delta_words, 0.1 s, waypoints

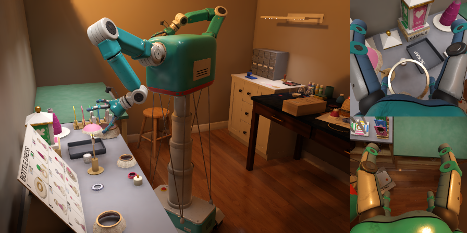R -100 200 1989, -67 73 -12, 20 34 92, 126, tips 0 -73 123, 72 0 123, 0 72 123, -72 0 123. L -329 448 1212, -84 53 6, -32 -60 73, 126, tips 0 87 114, 86 0 114, 0 -76 119, -77 0 119. Base. Camera 664, 0 34 94, 100 -1 0

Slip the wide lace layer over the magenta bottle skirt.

R right 0 L left 38 up 1 away 39 cw 6t500500500i500500500m500507503r507500503 B500500500
